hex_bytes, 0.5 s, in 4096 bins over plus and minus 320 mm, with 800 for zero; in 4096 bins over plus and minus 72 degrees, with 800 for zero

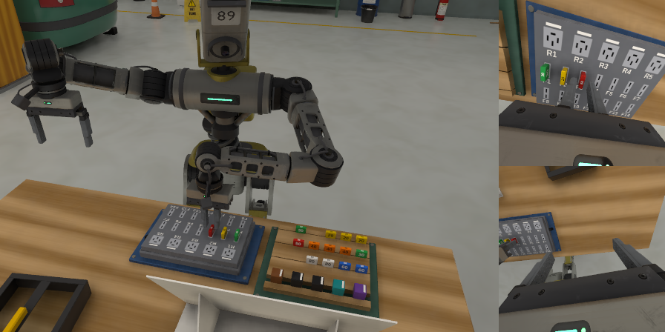R -442 475 835, 0 100 0, -99 0 12, 110. L -93 711 804, -1 100 0, -97 -1 23, 21. Base. Camera 790, 1 55 84, 100 -1 0

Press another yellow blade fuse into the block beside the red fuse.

80080080080080080000079568278F80680261CAA1800800800
